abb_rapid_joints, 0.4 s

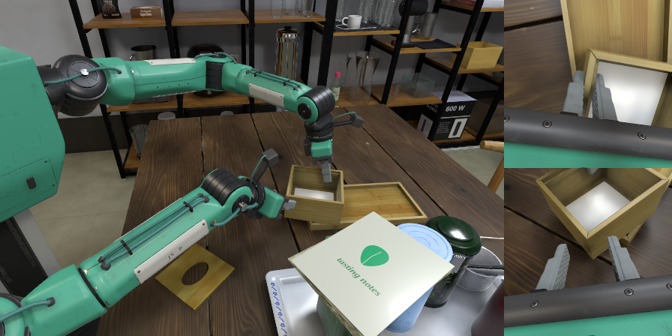R joints 65 -19 -77 65 64 -44 174, 517 430 91, 10 81 -58, 99 -11 1, 47. L joints 39 79 -38 96 73 -80 37, 554 608 71, 24 10 -97, 41 -91 0, 11. Torso joints 512. Camera 799 -69 573, -49 66 -57, 81 59 0
T_ROB_R: MoveAbsJ [65.1,-19.3,-76.7,65.0,64.0,-43.6,173.7], vmax, fine, tool0;
T_ROB_R: g_MoveTo 47.1;
T_ROB_L: MoveAbsJ [38.9,79.4,-38.1,95.6,72.9,-79.6,37.1], vmax, fine, tool0;
T_ROB_L: g_MoveTo 10.6;
Set_torso [512.3];

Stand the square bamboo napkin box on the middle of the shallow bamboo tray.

T_ROB_R: MoveAbsJ [55.9,-11.8,-63.1,82.9,54.5,-59.3,173.0], vmax, fine, tool0;
T_ROB_R: g_MoveTo 59.9;
T_ROB_L: MoveAbsJ [45.5,73.6,-40.6,84.6,70.5,-81.5,30.1], vmax, fine, tool0;
T_ROB_L: g_MoveTo 0.0;
Set_torso [513.3];
